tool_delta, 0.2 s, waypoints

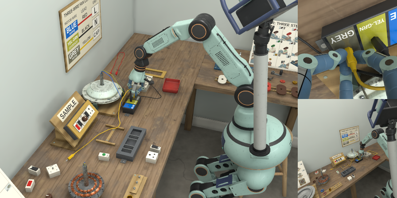R -47 1062 1577, -19 98 -8, -90 -20 -38, 3, tips 0 -8 145, 8 12 146, -6 1 144. Base. Camera 1894, 2 57 82, 100 -3 0

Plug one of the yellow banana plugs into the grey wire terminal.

R501499507500500500518t500488501i510499500m488509502
